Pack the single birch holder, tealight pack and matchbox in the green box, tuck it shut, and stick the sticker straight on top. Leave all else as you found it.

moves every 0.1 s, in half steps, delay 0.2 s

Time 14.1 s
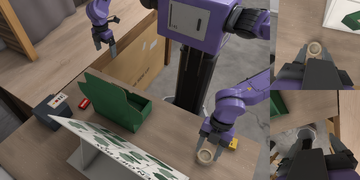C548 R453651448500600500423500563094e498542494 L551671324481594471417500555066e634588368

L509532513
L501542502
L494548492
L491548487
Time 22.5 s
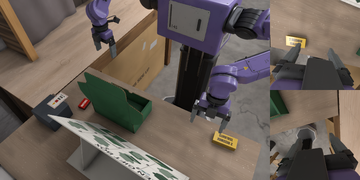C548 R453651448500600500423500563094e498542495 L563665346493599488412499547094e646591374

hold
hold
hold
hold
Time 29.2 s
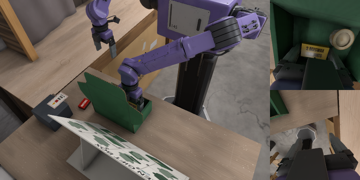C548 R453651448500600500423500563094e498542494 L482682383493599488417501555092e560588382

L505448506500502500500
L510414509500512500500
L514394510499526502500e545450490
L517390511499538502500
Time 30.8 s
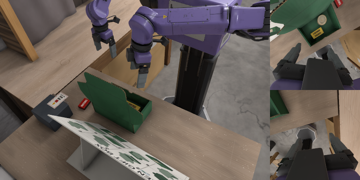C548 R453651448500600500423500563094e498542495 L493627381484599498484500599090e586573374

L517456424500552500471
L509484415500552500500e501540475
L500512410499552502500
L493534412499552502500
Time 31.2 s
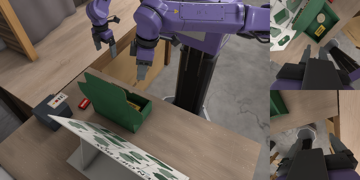C548 R453651448500600500423500563094e498542495 L496619371484599502513500599030e589575372

L488550415499552502500
L484562420499550502500
L481572423499546502500
L483566437498536501500
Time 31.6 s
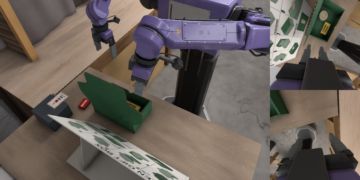C548 R453651448500600500423500563094e498542494 L495625357484598508541499591030e585584368

L489544461
L493522481498510499500
L497506495
hold
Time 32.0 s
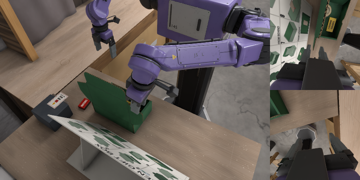C548 R453651448500600500423500563094e498542494 L492634349486598510555500583030e581590368

hold
L500500500
R503504497501498498500
R514510489503490497500e482506497
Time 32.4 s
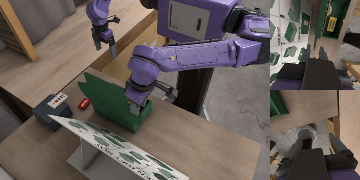C548 R453651448500600500423500563094e498542494 L492634349486599509555500583030e580590368

R527520479508480494500e464510495
R542530465511470491500e440518492
R553538449512460489500e417528490
R562540433507452490500e398540491
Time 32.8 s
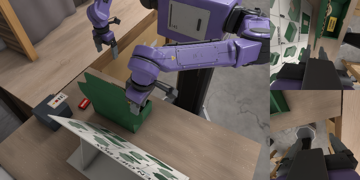C548 R457654445503600503417500556094e493543494 L493634349486599509555500583030e580590368

R563532416500446492500e385554493
R557520400491448495500e375570498
R541500383480454498500e371584505
R518480370468466503500e373598514
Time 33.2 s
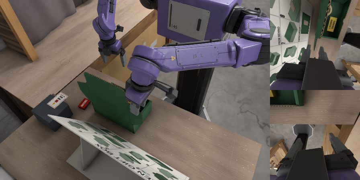C548 R467660431506600507404504528094e476551492 L492634349486599509555500583030e580590368

R484458364458480508500e380606525
R448438367450496514500e392610534
R410422381445512517500e405610545
R379414403445526517500e422606552
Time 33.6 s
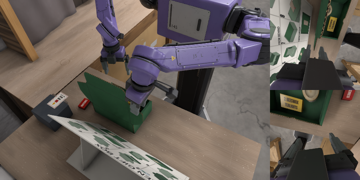C548 R465653410502599486401504516094e457567495 L492634349486599509555500583030e580590368

R358414430449536518500e438596554
R349422459456540516500e453584553
R360434481464538516500e465568548
R384450497473532513500e476552539
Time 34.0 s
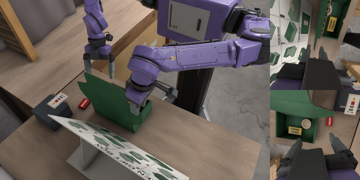C548 R447642399490593464405501530094e446582502 L492634349486599509555500583030e580590368

R422468502483522509500e486532525
R457482504
hold
hold
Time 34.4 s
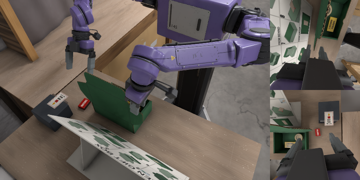C548 R431635399479587455410500543094e443589507 L492634349486599509555500583030e580590368

R500500500500502500500
hold
hold
R500542500
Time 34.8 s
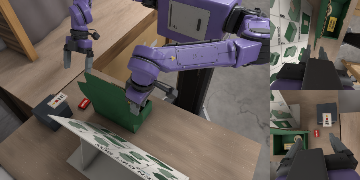C548 R431635399478587455410500544094e443589508 L492634349486599509555500583030e580590368

R500584500
R500620500e489542497
R500632500500500500466e488548492
R502634501e489548488
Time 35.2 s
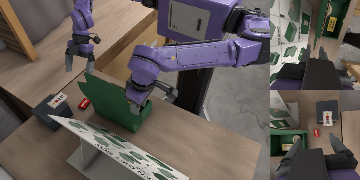C548 R431645399478587455410500544094e442592507 L493634349486599509555500583030e580590368

R504628501e491544489
R504592501
hold
hold
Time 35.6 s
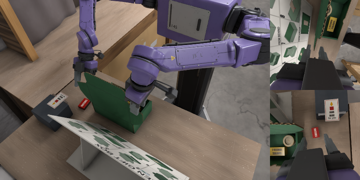C548 R431665399478587456410500545060e440599505 L492634349486599509555500583030e580590368

hold
hold
R500500500
hold
hold
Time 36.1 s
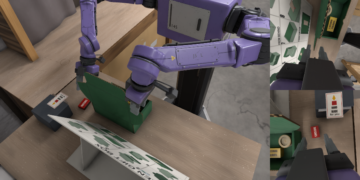C548 R431667399478587455410500544060e440600505 L492634349486599509555500583030e580590368

R493524488
R487544473
R482562463
R482562463
R484556468
R487548475
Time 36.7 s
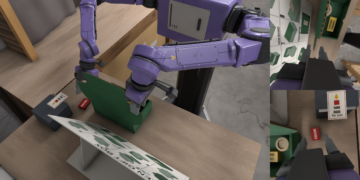C548 R429674395478587456410500545060e440602499 L492634349486599509555500583030e580590368

R492532485
R497516491498500501500
hold
hold
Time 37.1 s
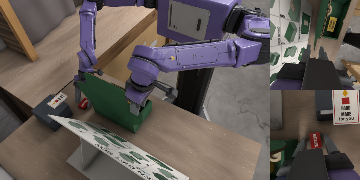C548 R427681391478587456410500545060e441605494 L492634349486599509555500583030e580590368

hold
R500500500500500500469
hold
hold
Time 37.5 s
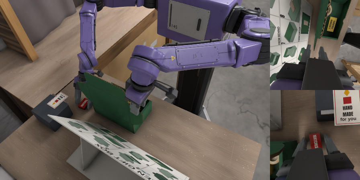C548 R427681391478586455410500545060e441605494 L492634349486599509555500583030e580590368

hold
R502496501
R502478501e499498504
R500458500500500500490e499490510
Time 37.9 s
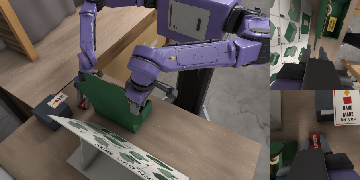C548 R427681391478586455410500545035e441605494 L492634349486599509555500583030e580590368

R500442500e500480515
R499440502e500478513
R500456500
R500474500
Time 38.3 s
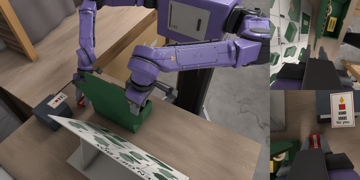C548 R427674391478586455410500545035e441603496 L492634349486599509555500583030e580590368

hold
hold
hold
hold
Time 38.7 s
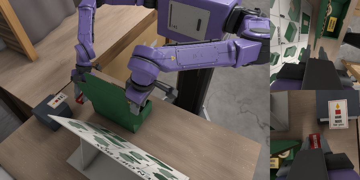C548 R427671391478586455410500545035e441601497 L492634349486599509555500583030e580590368

R529476528500502500500
R560452549500504500500
R594434557500506500500e500460554
R612432546502508501500e504458535
R626444517502508501500e511460493
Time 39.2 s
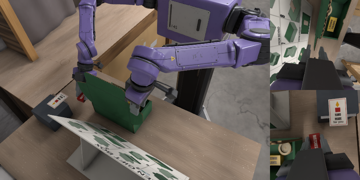C548 R434665396477586455411500546035e441598502 L492634348486599510555500583030e580591368

R630458485502508501500e516460453
R629480453502508501500
R622498428501508498500
R612516410500508500500e547480370
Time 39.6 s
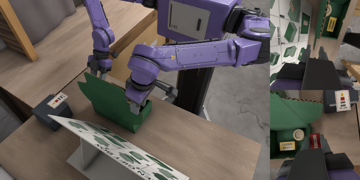C548 R453658396474586457413499550035e443591498 L492634349486599509555500583030e580590368

R599532400500506500500e554498368
R585552396500506500500e558522369
R570570400498506499500e559538380
R547586420e546550407
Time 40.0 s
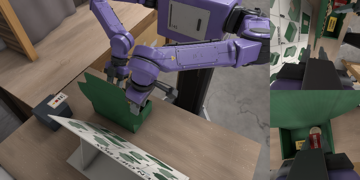C548 R470662381473587459416499554035e451590477 L493634349486599509555500583030e580590368

R525592445e532554436
R507584469498502499500e518550461
R498568485
R497542495
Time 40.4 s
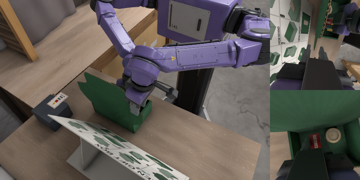C548 R476674371472587459417499556035e457597464 L493634348486599509555500583030e580590368

R496522499
hold
R500502500
hold
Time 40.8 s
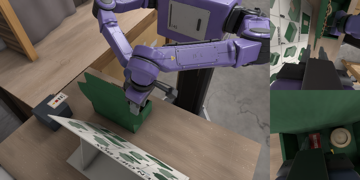C548 R475681369472587459417500556035e458600462 L492634349486599509555500583030e580590368

hold
R500500500500500500514 L505470491
R500494500500498500509 L508450486e496488507
R502464507500496500500 L504472493
R502430513502490501500 L498518508
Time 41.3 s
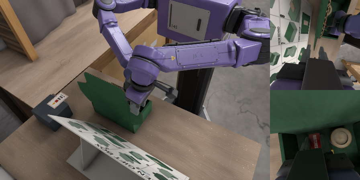C548 R475681369472587459417500556048e458600462 L493632348486599509555500583030e580589368

R499408523506478502500e477458541 L494538513
R496408528510466503500 L495530509
R492412533512456502500
R488416534512450502500
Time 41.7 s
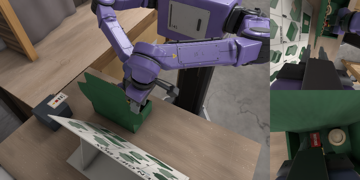C548 R475669372475587458412498548044e455594468 L493633348486599509555500583030e580591368

R483416537512448502500
R482418539512448502500e473486557
R480420538514448502500e475490555
R476422539513448504500e476498551
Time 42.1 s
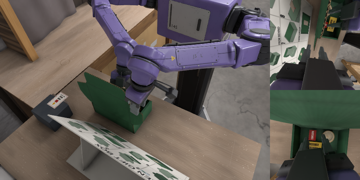C548 R473655378486590458403495522044e450590477 L492634349486599509555500583030e580591368

R472422538513448504500
R470422539514448502500
R466424538514450502500
R461426539514450502486
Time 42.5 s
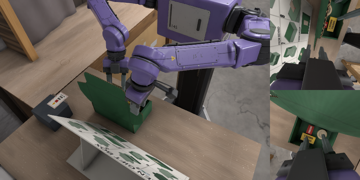C548 R470645383494592461400492497044e447590485 L492634349486599509555500583030e580591368

R454430536512448502500
R448434535512448502500e495500515
R439440530512448502500e496504505
R432450524514448502500
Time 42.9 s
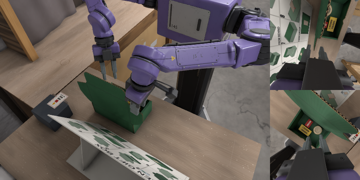C548 R464633389503595468405493469030e446588489 L492634349486599509555500583030e580591368

R423466513513448504500
R420484501513450504500
R419506491513450504500
R423524479512450502500 L500500500
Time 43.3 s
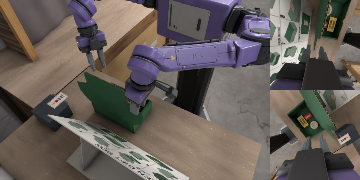C548 R453625393510597476418495443030e447589487 L492634349486599509555500583030e580591368

R428544468511452503500
R436554462510458503500
R457544470508472502500
R478526483
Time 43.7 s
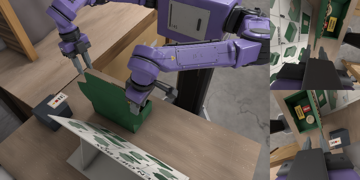C548 R440629389514598486437499423030e451593475 L492634349486599509555500583030e580591368

hold
hold
R499500502499500502500
hold
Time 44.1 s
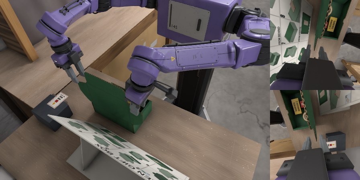C548 R436633386515598491444501417030e453594470 L492634349486599509555500583030e580591368

R501512498e496512501 L498510499
R502530494 L495530503
R504548495 L492546506
R506556493 L489556507
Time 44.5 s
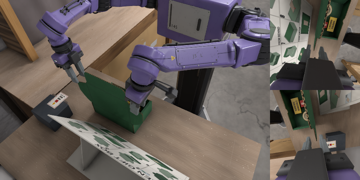C548 R436634386515598490444500417030e453596470 L492634349486599509555500583030e580591368

R506548495 L492548506
R505530497
hold
L500504500
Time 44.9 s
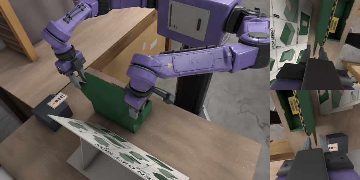C548 R437642385514598491444500417030e452599471 L491642350486599509555500583030e579594367

hold
L500500500
R500500500500500500470 L500500500499500502470
hold
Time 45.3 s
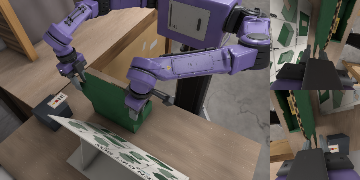C548 R437643385514598490444500417030e452599471 L491643350486599509555500583030e579594367

hold
L500498500500500500500
R502502501500508500500 L501498502500492500500e501502498
R505502506500524500500 L503498505500476500500e509498497
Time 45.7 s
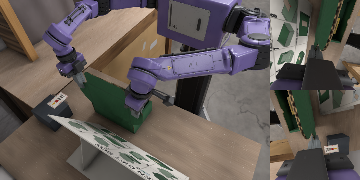C548 R437643385515598490444500417002e451599471 L491644350485598509555501583006e580594367

R508502509500538500500 L505498510500462500500
R510502509500548500500 L505498512500452500500
R510502509500550500500 L504498514502448501500
R512502510502552501500e488490528 L504500516502448501500
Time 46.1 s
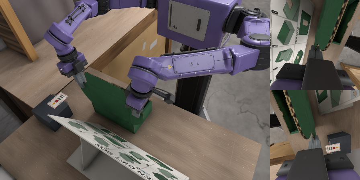C548 R438643386513598488434500425002e450598475 L491643351484598507544501590006e582593366

R512502508502552501500 L502500515502448501500
R512502508502552501500 L502500515500448500500e510482503
R513502506502552501500 L500500515500448500500e505484504
R513502506502552501500 L497500516500448500500
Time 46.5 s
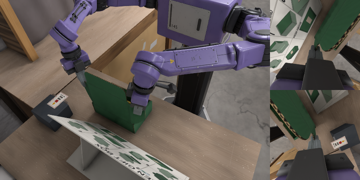C548 R440643388510598485416500446002e448596479 L492643353482598503517500599006e585590366

R513502504502552501500 L497500516502448501500
R513502504502554501500 L495500515502448499500
R514504502501552502500 L495502515501448498500
R514504502501552502500 L494502515501448498500
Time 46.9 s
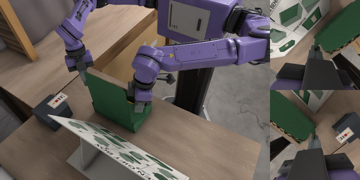C548 R442643389505598483404500472002e447593482 L492643355482598497488500599006e585587367

R515504500502552501500e504484501 L494504515500448500500e488480513
R513506498502552501500e505486497 L492504514500448500500e485482514
R515506498499552502500e507486498 L491504516499448502500e487480515
R515508500497552503500 L491504516497450503500e489476517
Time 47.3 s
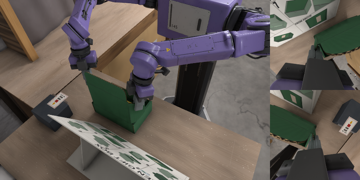C548 R444643389500598482400500501002e448590483 L492644357484598492460501592006e583583369

R516510503493550504500 L492506519494450507500e493472517
R517510505490550505500 L494506521491452510500e495470517
R517512505486548506500 L494508521488452511500e496468520
R517514505486548506500 L495510524488452513500
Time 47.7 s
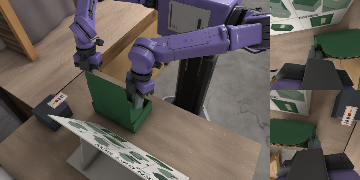C548 R447643389492597479405499533002e448587485 L491644360485598484433501574006e582578372

R516516509481544509500 L497512524483458516500
R517518513476534512500 L501514525477468520500
R517524520470522516500 L507518527470480522500
R517528526465510521500e484504554 L512524529465490527500e513458527
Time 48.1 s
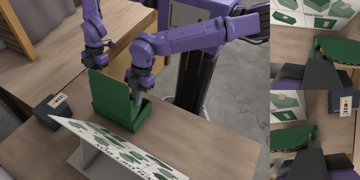C548 R450645391481594471416500555002e448584489 L491645364482594471417501556006e582572376

R519532529463504525500e481512555 L516526530460496528500e508460529
R519534529461502526500e481520551 L518530530458500527500
R519536529461500526500e484526541 L517532528458502527500
R517538526461500526500e481536534 L515534525458502527500
